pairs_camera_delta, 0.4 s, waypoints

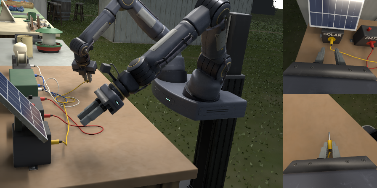R -269 -74 1654, 4 62 78, 97 16 -18, 13. L -172 74 978, -77 63 -9, -37 -32 87, 31. Base. Camera 502, 9 -95 -30

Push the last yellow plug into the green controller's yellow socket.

R: position x=-6 y=-18 z=-34 rotation rx=+1.8 ry=-13.3 rz=-4.6 grip=-13 | L: position x=+0 y=+0 z=+0 | base forward=+0 left=+0 turn_left=+0.0
